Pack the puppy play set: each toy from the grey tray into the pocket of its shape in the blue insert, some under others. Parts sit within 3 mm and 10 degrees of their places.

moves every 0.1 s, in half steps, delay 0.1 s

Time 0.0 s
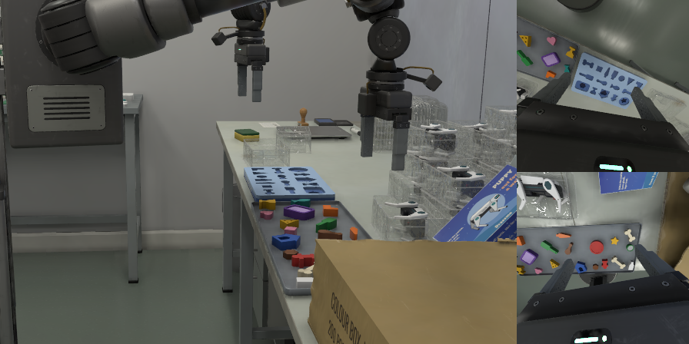C512 R557563557500600500531500405110e530478505 L495549676500600500469500595110e442465704

hold
B500500496
B500500485
B500500470
R501500494 L502498496 B500500456
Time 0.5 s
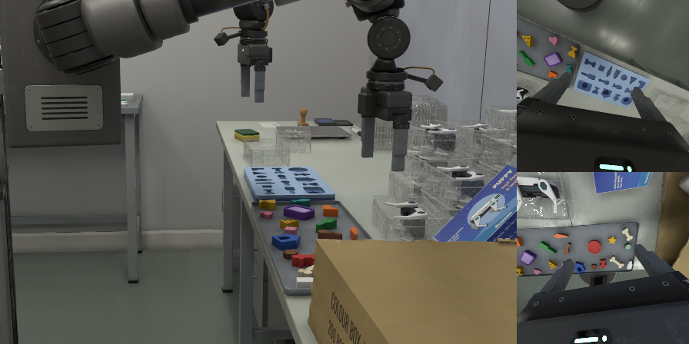C512 R556562551500600500526500404110e527478499 L500549673500600500473500596110e449465702

L503498493 B500500445
B500500435
R498500497 L501500497 B500500430
B500500427
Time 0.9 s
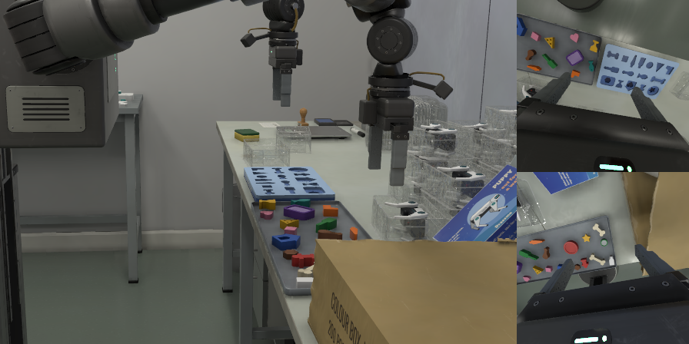C512 R552563522500600500508500400110e513478477 L519549652500600500492500600110e474465691

B500500427
B500500431
B500500438
B500500448
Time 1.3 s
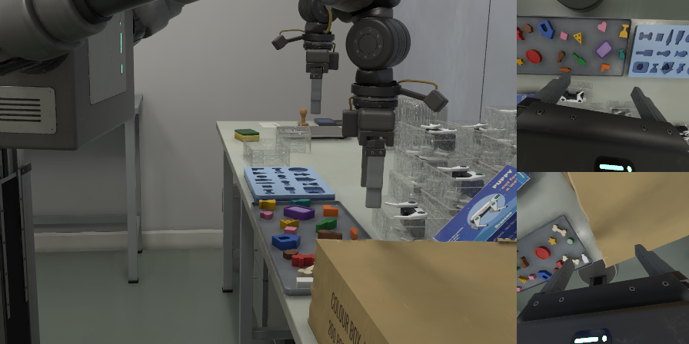C512 R540563492500600500487500401110e493478455 L535549626500600500512500599110e499465673

B500500460
R500500504 B500500474
L499500503 B500500488
R503500505 L499500506
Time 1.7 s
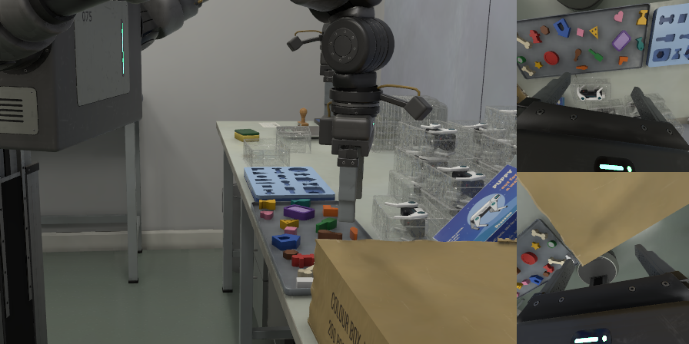C512 R533563480500600500479500402110e484478448 L540549614500600500521500598110e508465664

hold
hold
hold
hold
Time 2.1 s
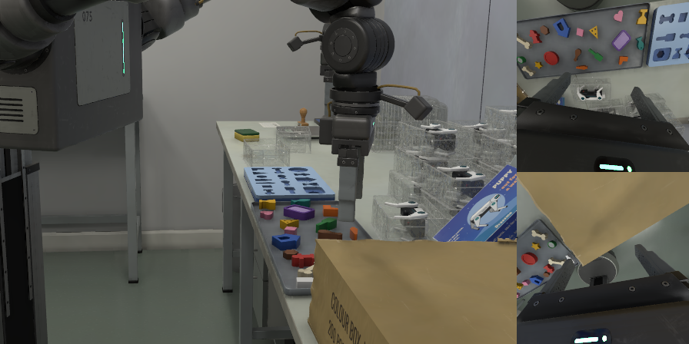C512 R534563481500600500479500402110e484478449 L540549615500600500521500598110e508465665

L498514494500502500460
L498532485500502500460
L496560464500506500460
L495580439500510500460
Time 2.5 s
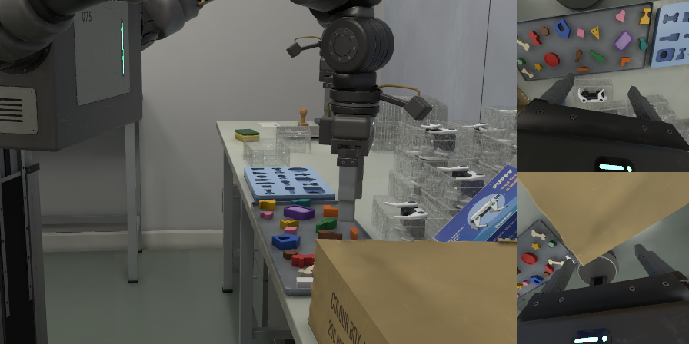C512 R534562481500600500479500402110e484478449 L540555611500600500523500597083e511469662

L489600419500514500460
L486610410500518500462e553558419
L484616422499518498500e546564423
L484618441499518498500e538572436
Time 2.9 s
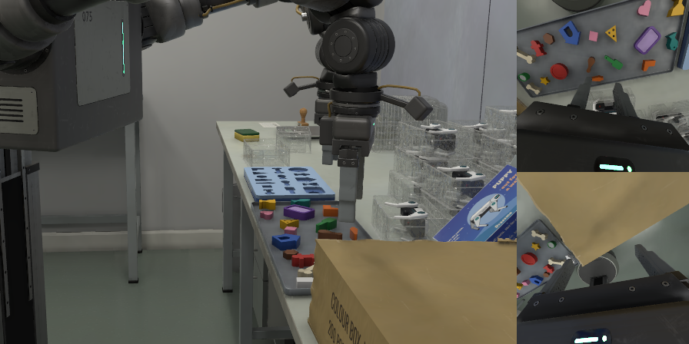C512 R534563481500600500479500402110e484478449 L537577595500600501534499594031e522481647

L490608469497516499500e526572462
L496594486498514501500
L500568496
L500546500499504498500
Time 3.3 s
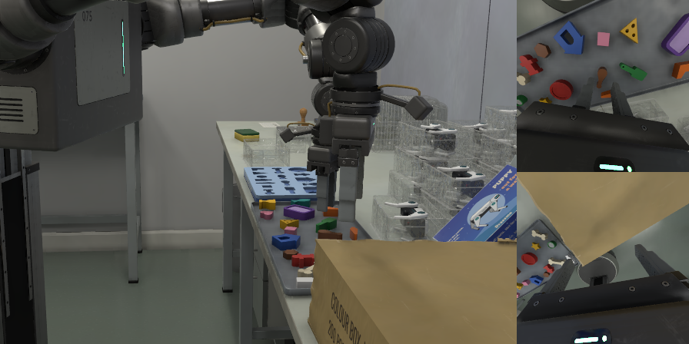C512 R534563481500600500479500402110e484478449 L536597590499600500542500591031e526494640

L500522500
hold
hold
hold
hold
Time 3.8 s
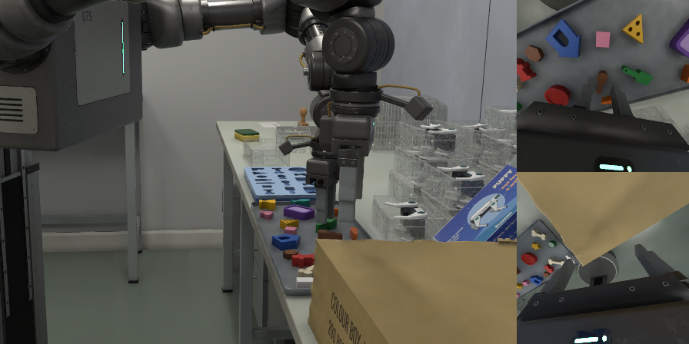C512 R534563481500600500479500402110e484478449 L536600590500600500543500590031e526496640

L500500500
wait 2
L499508498
L501518497e502520496
L501524497e502530496
L501526497e502532499
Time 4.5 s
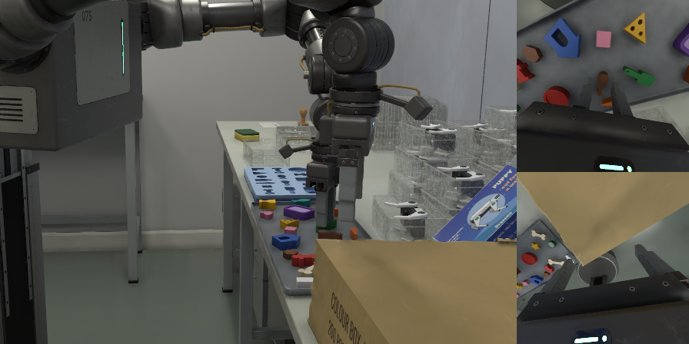C512 R534563481500600500479500402110e484478449 L536603590500600500543500590031e526499640

L500524500e501528502
L500518500
L500510500
L498506501500502500469
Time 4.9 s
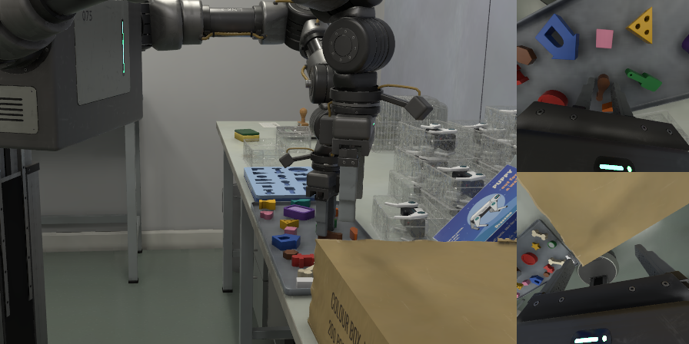C512 R534563481500600500479500402110e484478449 L536606590500600500543500590031e526503640

hold
L500500500
hold
hold
L500494500
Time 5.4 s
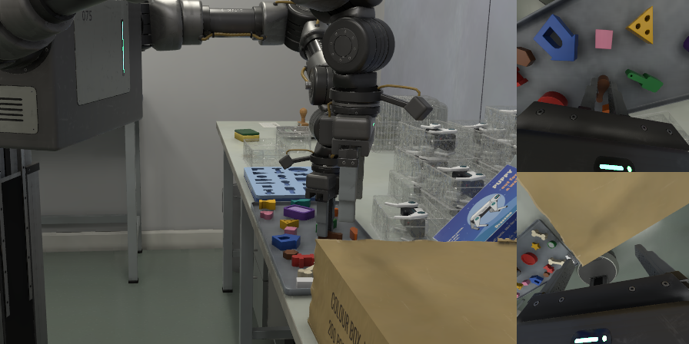C512 R534563481500600500479500402110e484478449 L536607590500600500544500590021e526504640

L500484500
L498472501
L497464507
L497462521500506500500
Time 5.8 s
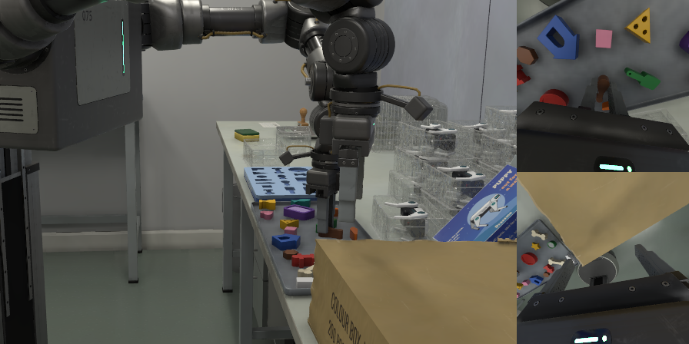C512 R534563481500600500479500402110e484478449 L536603590500600500544500590020e526500641

L494466539500512500500
L489476569500520500500
L484486598500526500500e469480586
L480494622500532500500e456484606
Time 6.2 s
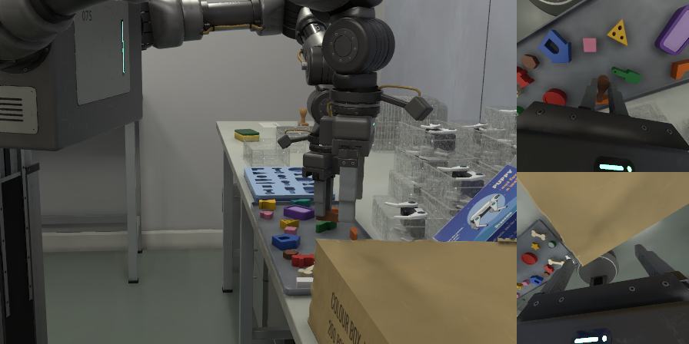C512 R534563481500600500479500402110e484478449 L534597600500600500553500585020e522496654

L477498635501536502500e442502625
L476500641501538502500e429516630
L477500643500540500500
L478500644502540499500
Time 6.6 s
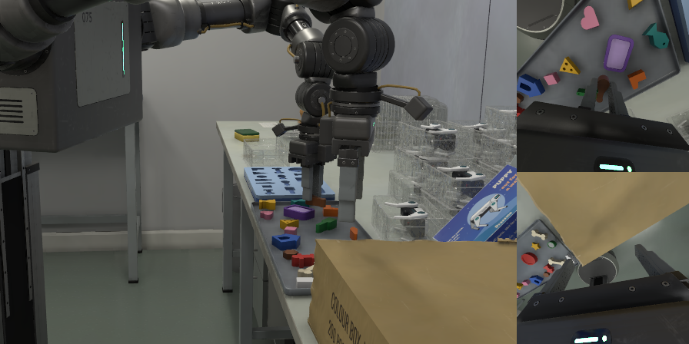C512 R534563481500600500479500402110e484478449 L530596624500600500570500571020e512496674

L476500641502540499500e403518604
L476500641502540499500e398524593
L477500643500540500500
L478500644501540502500
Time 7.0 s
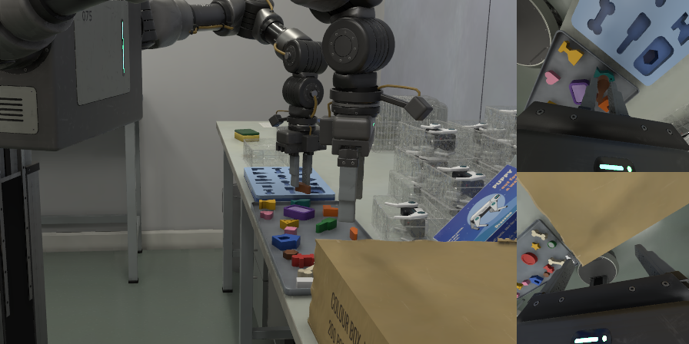C512 R534563481500600500479500402110e484478449 L525596657500600500589500546020e487501700

L478500637502538499500
L480502622502536499500
L483506603502530499500
L490510575502522499500
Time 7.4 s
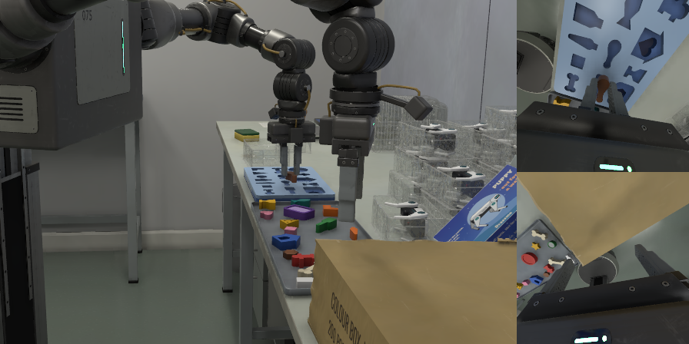C512 R534563481500600500479500402110e484478449 L520597684500600499598500521020e470505710

L495512548502514499500
L498514523
L499514510
L499510503
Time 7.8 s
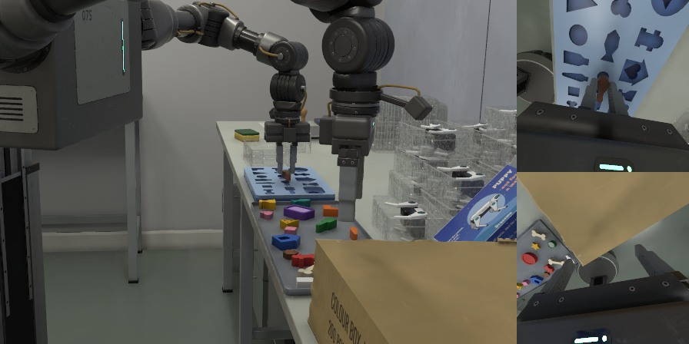C512 R534563481500600500479500402110e484478449 L519600693500600500599500513020e467506711

L500504500500502500500
hold
hold
hold
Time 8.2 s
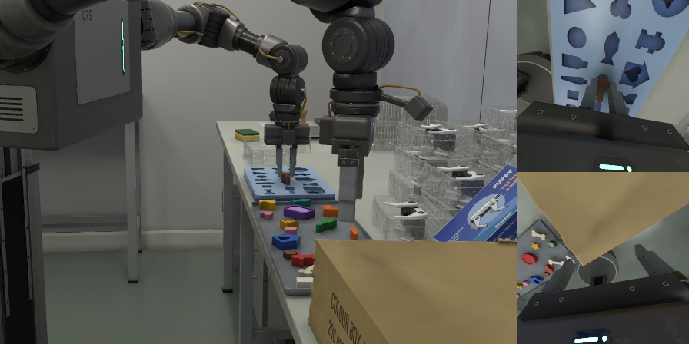C512 R534563481500600500479500402110e484478449 L519600693500600500599500512020e467506711

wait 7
L501500497
hold
hold
hold
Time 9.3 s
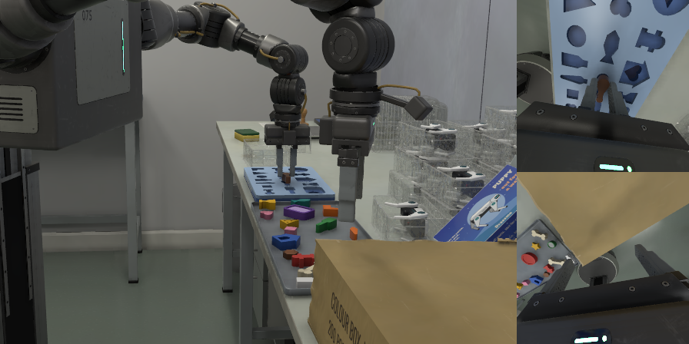C512 R534563481500600500479500402110e484478449 L519601692500600500599500512020e467506710

hold
L499500498
hold
L499502498
L499506498
L499508498
L500508500
L500506500
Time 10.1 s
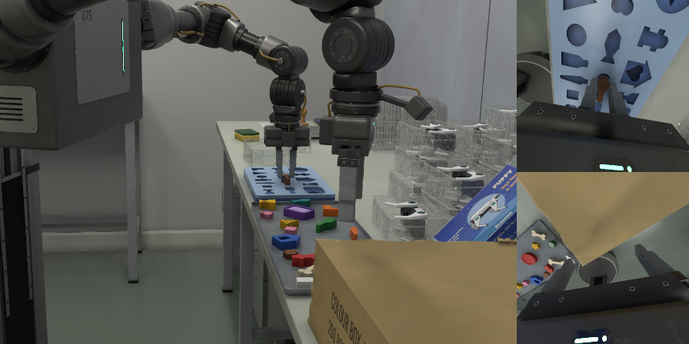C512 R534563481500600500479500402110e484478449 L519602692500600500599500512021e468506710

L500508500
L502508499
L502508499500502500510
L500504500500502500506
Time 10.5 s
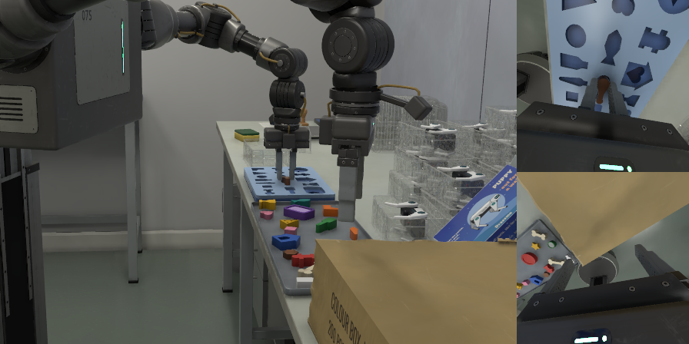C512 R534563481500600500479500402110e484478449 L519603692500600500599500512021e468506710

L500500500500500500500
hold
hold
hold
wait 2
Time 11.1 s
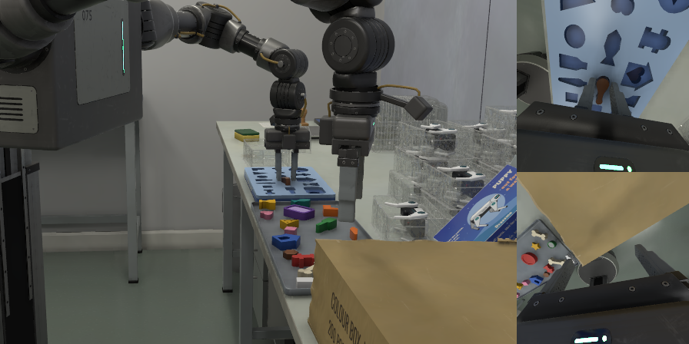C512 R534563481500600500479500402110e484478449 L519603692500600500599500512027e468506710

L500498500
L500496500500500500473
hold
hold
hold
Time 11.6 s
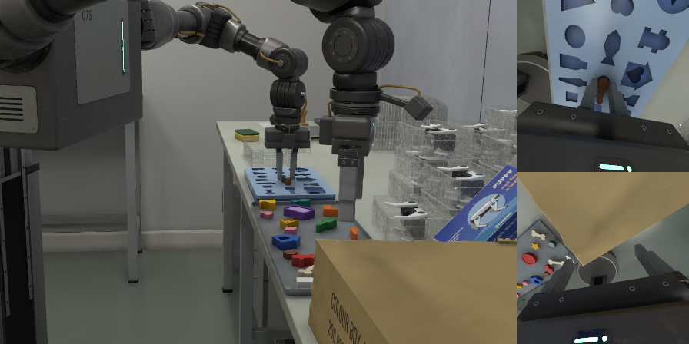C512 R534563481500600500479500402110e484478449 L519603692500600500599500512021e468506710

hold
L500498500504500500500
L500494500510500501500
L499492498513500501500
L499492498515500502500
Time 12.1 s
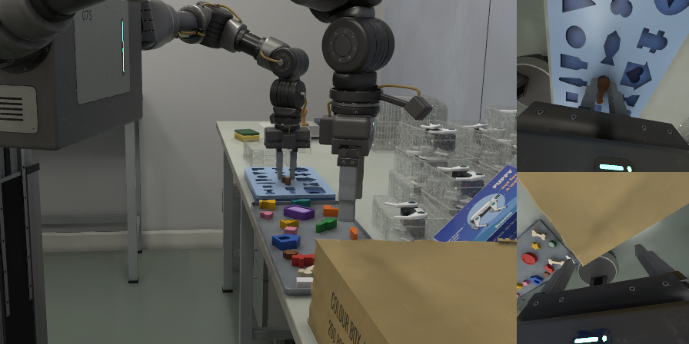C512 R534563481500600500479500402110e484478449 L519602692500600505599500512021e470506710

L500492500514500503500
L500492500513500501500
L500494500508500502500
L498496501506500501500
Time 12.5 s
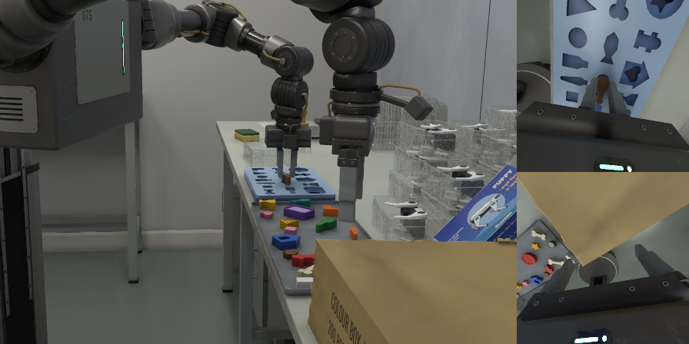C512 R534563481500600500479500402110e484478449 L519601692499599514599500512021e473505708

hold
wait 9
L498500501
hold
hold
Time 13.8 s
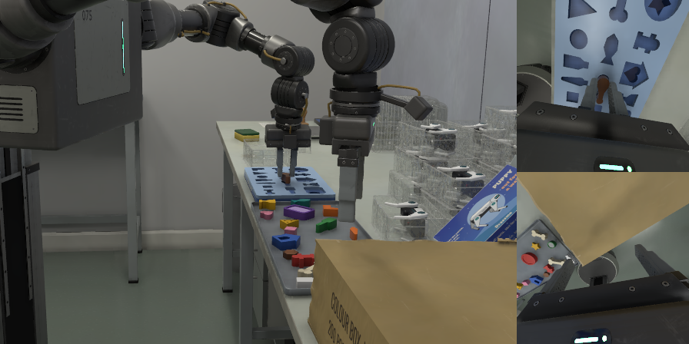C512 R534563481500600500479500402110e484478449 L519600692498599514599500512021e473505708

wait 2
L500500500500502500500
L500502500
L500502500500502500500
L500504500
L500506500
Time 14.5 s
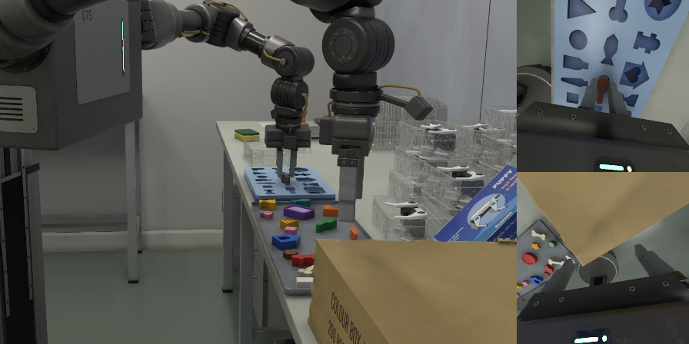C512 R534563481500600500479500402110e484478449 L519601692498599514599500511021e473505708

L500506500
L500506500
L500506500
L500508500
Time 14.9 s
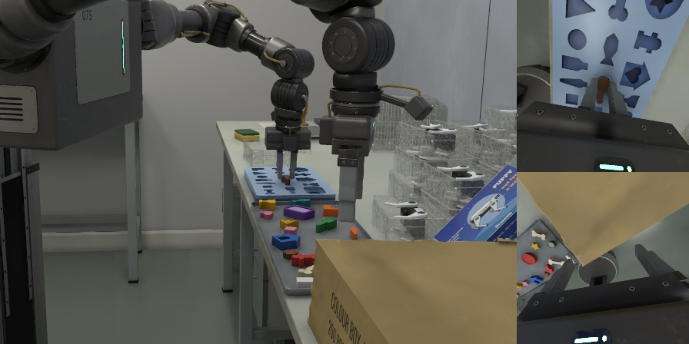C512 R534563481500600500479500402110e484478449 L519602692498599514599500511021e474506708

L500506500500500500510
L499502498500500500506
hold
L500500500
